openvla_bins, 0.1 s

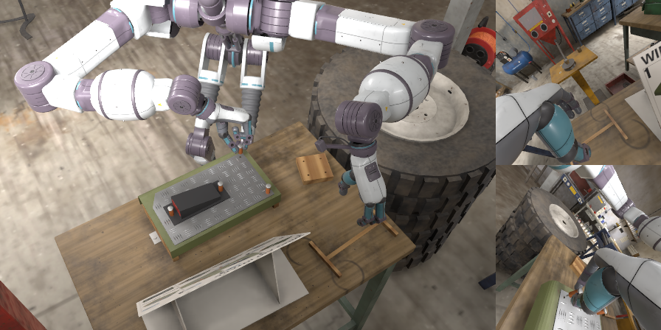R -24 -57 1473, 19 81 56, 95 -30 11, 0, tips 22 44 153, 25 72 155, 9 56 79. L 273 100 1249, -9 49 87, -52 -77 38, 68, tips 22 -13 153, 33 -102 155, 9 -102 154. Base. Camera 1255, 0 -61 -79

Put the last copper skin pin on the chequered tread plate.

128 129 129 128 127 128 0 128 128 128 128 128 128 128 128 128 128 128 128 128 128 128 147 128 128 128 128 128 128 128 128 128 128 128 128
